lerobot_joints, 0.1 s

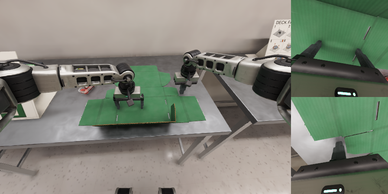R joints 80 23 -101 51 -89 73 -153, 576 -210 15, 0 -2 -100, -4 100 -2, 0. L joints 78 22 -99 84 -101 75 -115, 469 78 15, 1 0 -100, -3 100 0, 109. Torso joints 426. Base. Head 0 48. Camera 116 0 478, 67 0 -74, 0 -100 0
{"right_j1.pos": 79.8, "right_j2.pos": 23.0, "right_j3.pos": -100.5, "right_j4.pos": 51.1, "right_j5.pos": -89.3, "right_j6.pos": 73.4, "right_j7.pos": -153.0, "right_grip.pos": 0, "left_j1.pos": 77.9, "left_j2.pos": 22.5, "left_j3.pos": -98.8, "left_j4.pos": 83.8, "left_j5.pos": -100.7, "left_j6.pos": 75.4, "left_j7.pos": -114.8, "left_grip.pos": 99, "t1.pos": 426.1, "forward.pos": 0.0, "left.pos": 0.0, "turn_left.pos": 0.0, "pan.pos": -0.1, "tilt.pos": 48.1}

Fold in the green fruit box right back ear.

{"right_j1.pos": 79.2, "right_j2.pos": 21.2, "right_j3.pos": -100.5, "right_j4.pos": 49.3, "right_j5.pos": -89.3, "right_j6.pos": 73.3, "right_j7.pos": -152.9, "right_grip.pos": 0, "left_j1.pos": 76.5, "left_j2.pos": 21.3, "left_j3.pos": -100.2, "left_j4.pos": 82.2, "left_j5.pos": -101.5, "left_j6.pos": 75.1, "left_j7.pos": -115.2, "left_grip.pos": 100, "t1.pos": 425.0, "forward.pos": 0.0, "left.pos": 0.0, "turn_left.pos": 0.0, "pan.pos": -0.1, "tilt.pos": 48.1}
